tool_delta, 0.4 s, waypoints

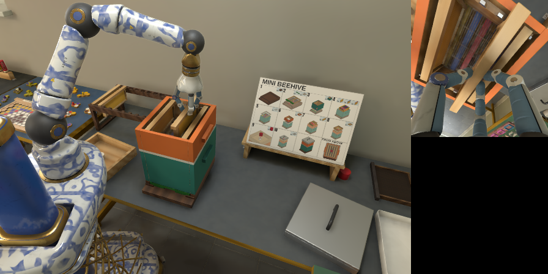R -62 524 824, -9 100 4, 94 10 -33, 18, tips 0 -22 146, 11 9 144, -12 9 144. Base. Camera 884, 0 62 78, 100 0 0

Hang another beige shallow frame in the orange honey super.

R500504537500500500485t500507498i496495498m505495497
